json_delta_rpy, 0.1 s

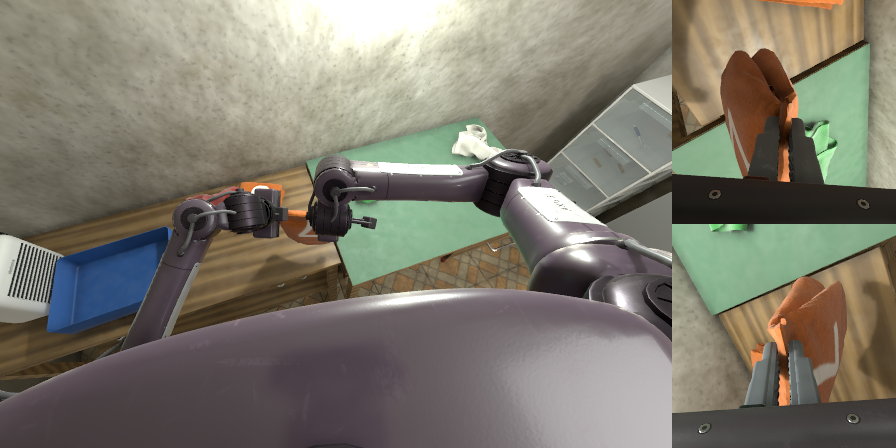R 452 -44 281, 51 -3 -86, -84 20 -50, 7. L 481 79 281, 47 -20 -86, 84 -19 50, 7. Base. Head -10 62. Camera 120 -7 868, 46 -8 -88, -17 -99 0

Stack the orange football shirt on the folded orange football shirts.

{"right": {"position": {"x": -0.9, "y": -1.5, "z": 0.3}}, "left": {"position": {"x": -1.0, "y": -1.5, "z": 0.6}, "grip": 0.05}, "base": {"forward": 2.4, "left": 2.6, "turn_left": 0.0}}
